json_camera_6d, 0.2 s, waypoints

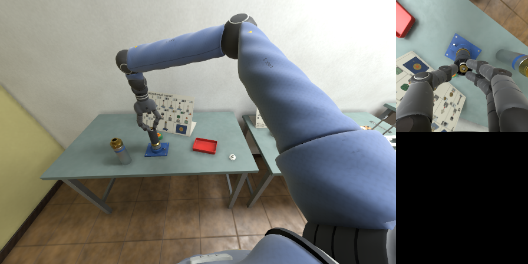R -280 -36 789, 0 75 66, -87 32 -37, 17, tips 0 -20 176, 15 19 178, -15 19 178. Base. Head -16 41. Camera 707, 0 -75 -66
{"arm": {"position": [-0.280, -0.036, 0.789], "rotation": [0.489, 0.574, -0.657, -0.872, 0.324, -0.365], "gripper": 0.017, "thumb": [0.000, -0.020, 0.176], "index": [0.015, 0.019, 0.178], "middle": [-0.015, 0.019, 0.178]}, "base": [0.000, 0.000, 0.000], "head": [-0.281, 0.716]}

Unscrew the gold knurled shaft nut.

{"arm": {"position": [-0.281, -0.034, 0.788], "rotation": [-0.287, 0.630, -0.722, -0.958, -0.182, 0.222], "gripper": 0.017, "thumb": [0.000, -0.021, 0.176], "index": [0.015, 0.018, 0.177], "middle": [-0.015, 0.019, 0.178]}, "base": [0.000, 0.000, 0.000], "head": [-0.278, 0.717]}
